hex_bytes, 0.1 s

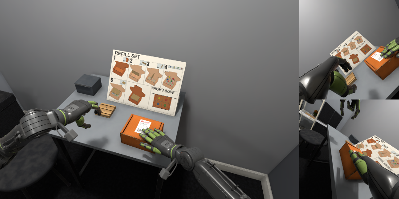R 45 677 424, -19 95 25, -62 -32 72, 30, tips 56 104 74, 26 143 97, 0 154 101, -18 146 97, -40 123 85. L -210 521 473, 20 91 37, -44 42 -79, 45, tips 15 -17 124, 24 -77 125, 6 -77 125, -10 -41 66, -21 -39 59. Base. Camera 1506, 2 65 76, 100 -3 0

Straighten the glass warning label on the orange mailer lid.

7EE80679B800800800B948008008008008008008008008008007F180F800800800800800800800800800888800800800800800800800800800800800800800800800800800800
